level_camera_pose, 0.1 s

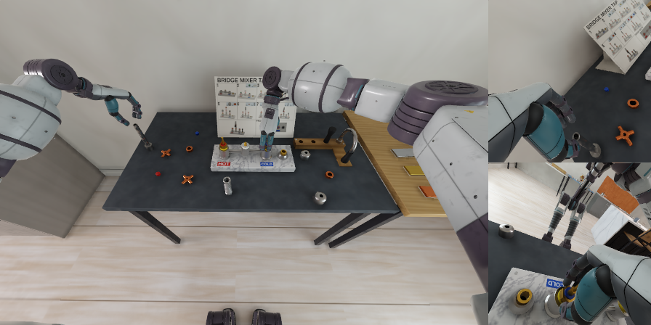R 105 516 517, 1 100 0, -35 0 -94, 30, tips 21 31 153, 34 81 155, 9 81 155. L -491 433 590, 0 100 0, -38 0 -93, 34, tips 21 -31 153, 34 -85 155, 9 -85 154. Base. Head 1 52. Camera 1408, 0 78 62, 100 0 0
R526629379501600500465500406030t500500500i500500500m500500500 L377608397500600500462500407034t500500500i500500500m500500500 B500500500 E500500

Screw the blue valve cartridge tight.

R526629379501600500465500406027t500503500i499498499m500496500 Li500501500m500501500
